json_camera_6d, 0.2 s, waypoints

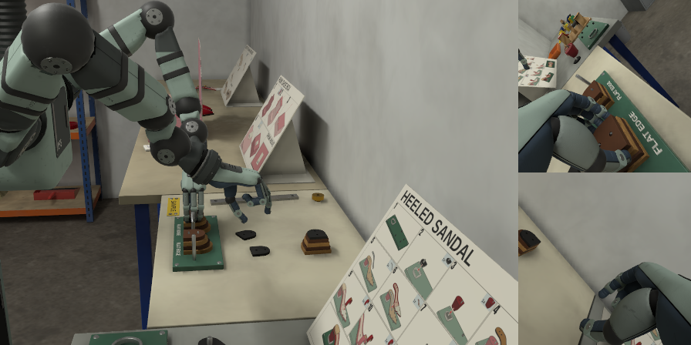R -7 75 1045, 32 89 32, 94 -34 2, 20, tips 12 17 104, 13 62 105, 5 36 62, -9 34 56. L -164 98 1326, -4 97 25, -16 -25 95, 40, tips 12 -13 104, 18 -65 106, 3 -65 106, -10 -64 102. Base. Camera 553, 1 -95 -31
{"right": {"position": [-0.007, 0.075, 1.045], "rotation": [-0.125, -0.292, 0.948, 0.940, -0.341, 0.019], "gripper": 0.020, "thumb": [0.012, 0.017, 0.104], "index": [0.013, 0.062, 0.105], "middle": [0.005, 0.036, 0.062], "ring": [-0.009, 0.034, 0.056]}, "left": {"position": [-0.164, 0.098, 1.326], "rotation": [-0.987, -0.004, -0.161, -0.155, -0.255, 0.954], "gripper": 0.040, "thumb": [0.012, -0.013, 0.104], "index": [0.018, -0.065, 0.106], "middle": [0.003, -0.065, 0.106], "ring": [-0.010, -0.064, 0.102]}, "base": [0.000, 0.000, 0.000]}

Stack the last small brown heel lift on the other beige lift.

{"right": {"position": [-0.007, 0.075, 1.045], "rotation": [-0.125, -0.291, 0.948, 0.940, -0.341, 0.019], "gripper": 0.020, "thumb": [0.012, 0.017, 0.105], "index": [0.012, 0.062, 0.105], "middle": [0.005, 0.036, 0.062], "ring": [-0.009, 0.034, 0.056]}, "left": {"position": [-0.166, 0.102, 1.328], "rotation": [-0.986, -0.007, -0.164, -0.156, -0.278, 0.948], "gripper": 0.025, "thumb": [0.012, -0.032, 0.100], "index": [0.018, -0.053, 0.103], "middle": [0.003, -0.059, 0.103], "ring": [-0.010, -0.060, 0.101]}, "base": [0.000, 0.000, 0.000]}
